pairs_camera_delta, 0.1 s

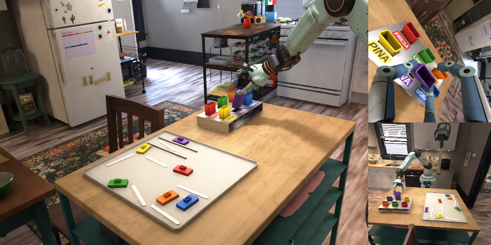R 236 -148 1353, -61 42 68, 33 -65 69, 50, tips 0 -36 146, 23 13 144, -31 18 147. Base. Camera 574, -6 -91 -40

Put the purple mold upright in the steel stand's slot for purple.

position x=+1 y=+7 z=+3 rotation rx=-0.1 ry=+0.6 rz=-0.4 grip=-15 thumb thumb_x=+0 thumb_y=+7 thumb_z=-2 index index_x=+0 index_y=+0 index_z=+0 middle middle_x=+7 middle_y=-9 middle_z=-3 | base forward=+0 left=+0 turn_left=+0.0
